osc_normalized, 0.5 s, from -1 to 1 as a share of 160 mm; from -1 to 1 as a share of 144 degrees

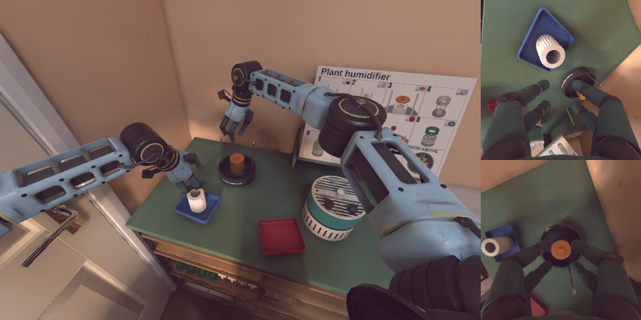R 673 -247 1028, 23 12 -97, 47 -88 0, 28, tips 19 -22 131, 19 22 131, -19 22 131, -19 -22 131. L 541 -70 996, 27 -40 -88, 93 -13 34, 32, tips 18 24 131, 19 -24 131, -19 -24 131, -19 24 131. Base. Head -24 42. Camera 131 -35 1419, 68 -30 -67, -41 -91 0

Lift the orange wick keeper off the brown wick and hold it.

[-0.003, -0.001, -0.455, 0.000, 0.000, 0.000, 0.48, 0.000, 0.000, 0.000, 0.000, 0.000, 0.000, 0.000, 0.000, 0.000, 0.000, 0.000, 0.000, 0.000, 0.000, 0.000, 0.000, 0.000, 0.000, 0.42, 0.000, 0.000, 0.000, 0.000, 0.000, 0.000, 0.000, 0.000, 0.000, 0.000, 0.000, 0.000, 0.000, 0.000, 0.000, 0.000, 0.000]
